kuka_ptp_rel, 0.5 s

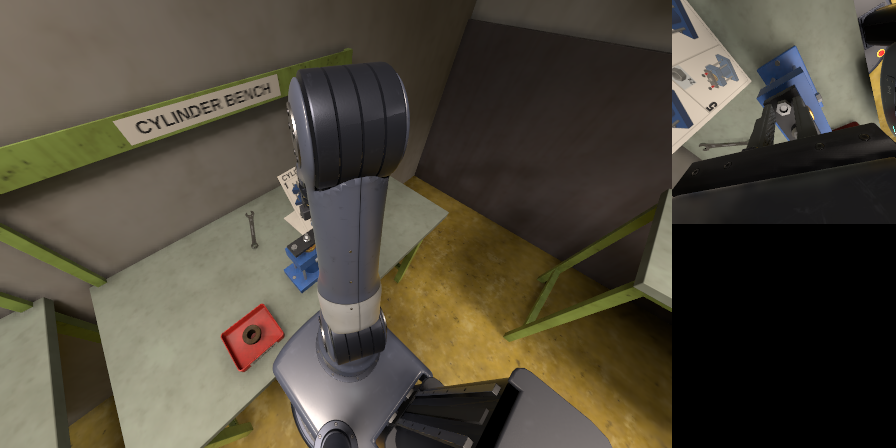R joints 27 18 111 0 51 -104, 351 -150 214, 0 0 -100, -97 23 0, 26. Torso joints 541. Base. Camera -4 102 780, 46 -42 -78, -68 -73 0

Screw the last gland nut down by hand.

PTP_REL {A1 0.10, A2 0.05, A3 -0.08, A4 0.02, A5 0.09, A6 -25.89}
GRIP(0.0)
